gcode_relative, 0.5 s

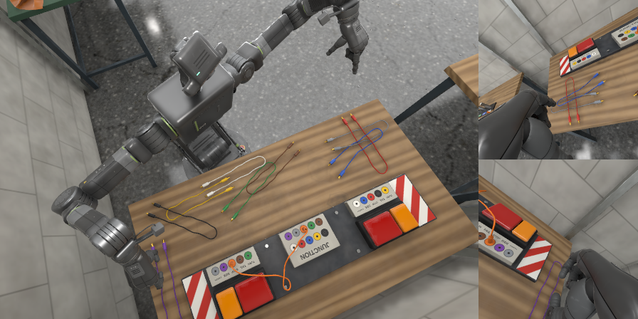R 420 -468 1042, 0 0 -100, 92 -39 0, 15, tips 17 26 106, 17 68 108, 6 43 74, -10 40 67, -22 39 60. L 354 452 1137, 0 0 -100, -100 0 0, 72, tips 15 12 123, 15 -106 124, 6 -44 75, -10 -40 66, -21 -39 59. Base. Camera 533 -194 1781, -25 19 -95, 69 73 -4

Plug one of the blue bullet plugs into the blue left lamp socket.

T1 G91 G1 X1.1 Y-0.7 Z-0.7 A0.0 B0.0 C0.0 S14.6
T2 G91 G1 X1.2 Y-0.7 Z-0.1
M100 (base) 9.6 -4.0 -14.4
